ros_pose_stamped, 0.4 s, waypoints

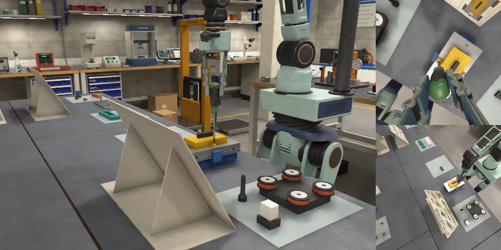R 416 6 274, 0 1 -100, 74 -68 0, 31. Base. Camera 1078 878 442, -52 -81 -26, -84 54 0
pose: {position: {x: 0.4158, y: 0.0059, z: 0.2736}, orientation: {x: -0.915, y: -0.402, z: -0.002, w: 0.003}}
gripper: {position: 0.0308}
base: {forward: 0.0000, left: 0.0000, turn_left: 0.000}

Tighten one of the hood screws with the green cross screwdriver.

pose: {position: {x: 0.4107, y: 0.0076, z: 0.2737}, orientation: {x: -0.647, y: -0.762, z: 0.000, w: 0.004}}
gripper: {position: 0.0000}
